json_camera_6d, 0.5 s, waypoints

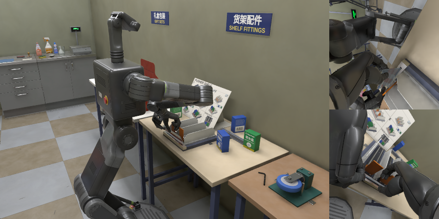R 49 120 1553, 13 94 32, 87 -26 42, 26, tips 15 26 125, 24 67 125, 7 68 125, -10 40 66, -21 39 60. L -1 111 1620, 59 79 -16, 79 -53 30, 0, tips 15 -39 124, 24 -52 126, 6 -53 125, -10 -42 56, -22 -41 51. Base. Camera 786, -2 -93 -37
{"right": {"position": [0.049, 0.120, 1.553], "rotation": [-0.479, -0.226, 0.848, 0.869, -0.261, 0.421], "gripper": 0.026, "thumb": [0.015, 0.026, 0.125], "index": [0.024, 0.067, 0.125], "middle": [0.007, 0.068, 0.125], "ring": [-0.010, 0.040, 0.066], "little": [-0.021, 0.039, 0.060]}, "left": {"position": [-0.001, 0.111, 1.620], "rotation": [-0.157, 0.304, 0.940, 0.793, -0.528, 0.303], "gripper": 0.000, "thumb": [0.015, -0.039, 0.124], "index": [0.024, -0.052, 0.126], "middle": [0.006, -0.053, 0.125], "ring": [-0.010, -0.042, 0.056], "little": [-0.022, -0.041, 0.051]}, "base": [0.000, 0.000, 0.000]}

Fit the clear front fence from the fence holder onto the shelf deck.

{"right": {"position": [0.054, 0.120, 1.556], "rotation": [-0.479, -0.226, 0.848, 0.869, -0.261, 0.421], "gripper": 0.025, "thumb": [0.015, 0.027, 0.125], "index": [0.024, 0.067, 0.125], "middle": [0.007, 0.067, 0.125], "ring": [-0.010, 0.040, 0.066], "little": [-0.021, 0.039, 0.060]}, "left": {"position": [0.011, 0.106, 1.626], "rotation": [-0.279, 0.384, 0.880, 0.865, -0.299, 0.404], "gripper": 0.000, "thumb": [0.017, -0.057, 0.116], "index": [0.021, -0.041, 0.121], "middle": [0.005, -0.044, 0.120], "ring": [-0.010, -0.042, 0.056], "little": [-0.021, -0.041, 0.051]}, "base": [0.000, 0.000, 0.000]}
